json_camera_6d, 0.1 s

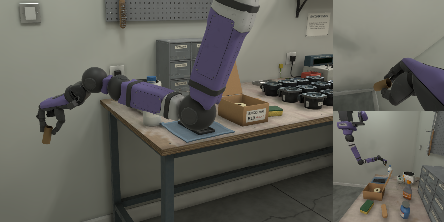R -374 57 1091, -26 88 40, -94 -32 10, 17, tips 15 29 122, 24 63 123, 6 60 122, -8 28 65, -17 31 56. Base. Camera 1262, 0 -96 -29
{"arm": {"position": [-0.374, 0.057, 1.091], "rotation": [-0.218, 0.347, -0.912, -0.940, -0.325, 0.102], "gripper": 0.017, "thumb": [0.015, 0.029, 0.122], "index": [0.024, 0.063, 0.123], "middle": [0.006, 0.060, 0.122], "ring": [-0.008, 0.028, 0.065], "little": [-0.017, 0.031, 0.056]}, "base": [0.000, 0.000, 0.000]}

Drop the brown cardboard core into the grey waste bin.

{"arm": {"position": [-0.365, 0.103, 1.114], "rotation": [-0.313, 0.322, -0.894, -0.908, -0.378, 0.182], "gripper": 0.002, "thumb": [0.018, 0.046, 0.117], "index": [0.022, 0.052, 0.121], "middle": [0.006, 0.057, 0.121], "ring": [-0.008, 0.028, 0.064], "little": [-0.016, 0.031, 0.058]}, "base": [0.000, 0.000, 0.000]}
